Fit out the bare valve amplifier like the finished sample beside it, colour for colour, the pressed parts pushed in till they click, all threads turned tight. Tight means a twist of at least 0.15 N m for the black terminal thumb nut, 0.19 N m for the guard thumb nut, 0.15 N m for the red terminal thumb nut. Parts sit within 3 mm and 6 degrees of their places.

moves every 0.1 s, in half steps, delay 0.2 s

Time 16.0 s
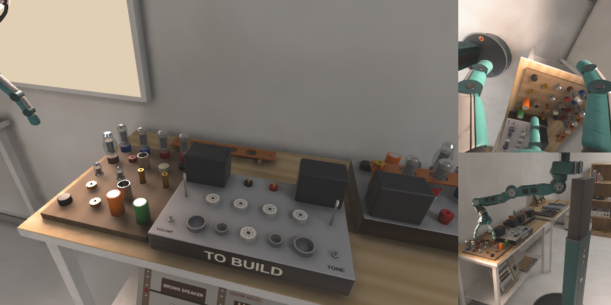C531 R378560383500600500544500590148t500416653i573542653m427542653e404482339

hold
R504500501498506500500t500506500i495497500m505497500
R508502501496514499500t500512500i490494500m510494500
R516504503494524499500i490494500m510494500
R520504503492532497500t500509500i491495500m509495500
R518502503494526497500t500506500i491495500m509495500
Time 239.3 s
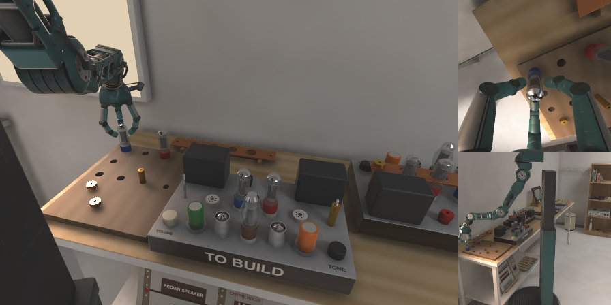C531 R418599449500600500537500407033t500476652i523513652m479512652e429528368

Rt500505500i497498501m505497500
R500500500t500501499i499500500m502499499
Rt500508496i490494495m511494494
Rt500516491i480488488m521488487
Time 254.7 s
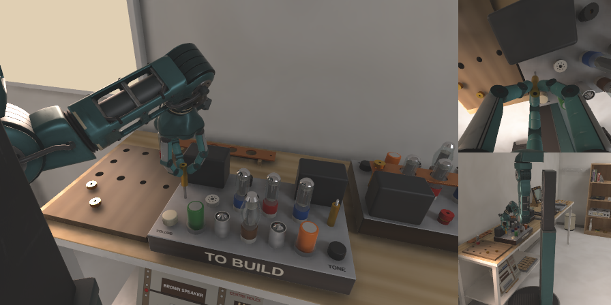C531 R476585377500600502547502412010t500487653i513507652m488507652e432540323

R500530500t500508496i492494495m508495495
R500522500i492494495
R500512500i491494495
R500508500i491494495
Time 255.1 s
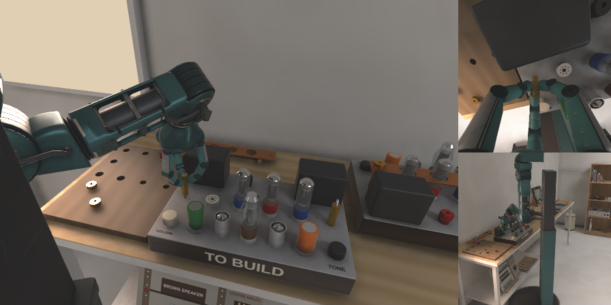C531 R476592377500600502547502412010t500487652i513507652m488507652e431540322

R500508500i491494495
Ri491494495
Ri491494495
Ri492494495
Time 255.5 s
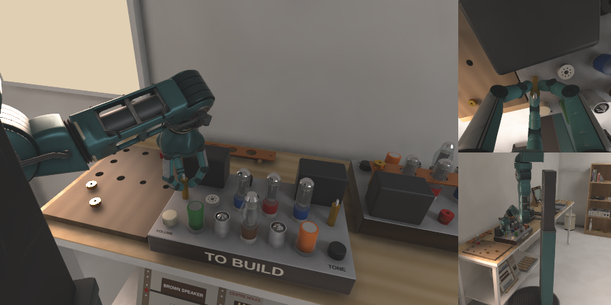C531 R476595377500600502547502412011t500487652i513507652m488507652e431540322

Ri492494495
Rt500506497i494495496m506496497
Rt500502499i498498499m502499499
Rt500499500i501500500m499500500
Rt500499500m499501500
Rt500498500i502501500m498501500
Rt500498500i502501500m498501500
Rt500493500i505503500m496503500
Rt500494500i504502500
Ri502501500
hold
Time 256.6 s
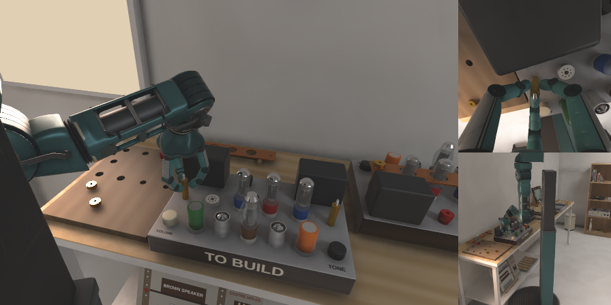C531 R476595377500600502547502412018t500483653i516509652m485509652e431540322

hold
hold
R500490500
R500476500
R500454500
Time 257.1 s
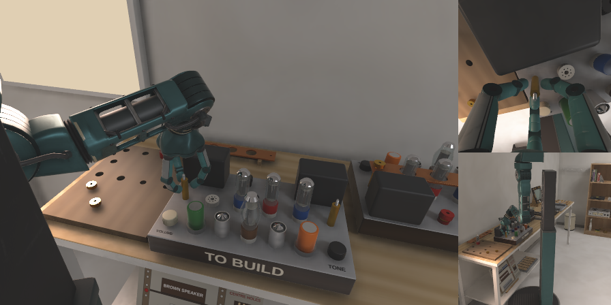C531 R476595377500600502547502412025t500479653i518510652m482510652e431540322

R498436502t500497500i503502501m497502501
R487436518500498500500t500492500i508504501m492504501
R477444541i507504500m493504500
R467460568
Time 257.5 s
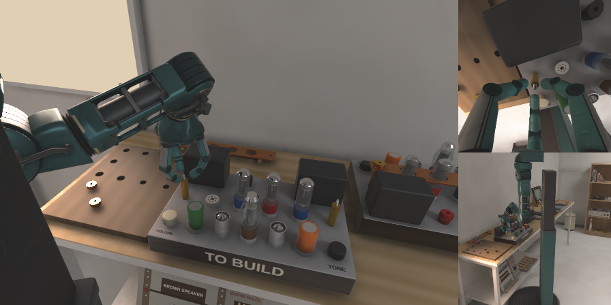C531 R476586378500600503547502412025t500478653i518510652m482510652e431540323

R460476589498498502500
R457490603
R459496605
R459502605500502500500
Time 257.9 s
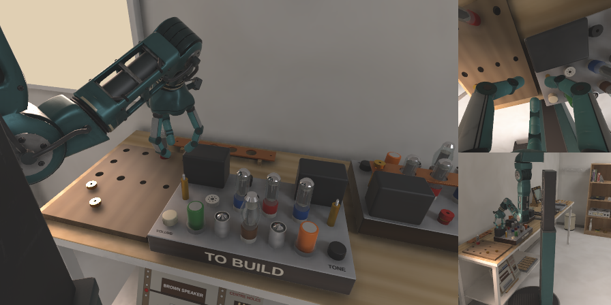C531 R470576391500600502548501412040t500471653i525514652m475514652e436540328

R459504607
R459506605
R460508601
R465512592502502500500
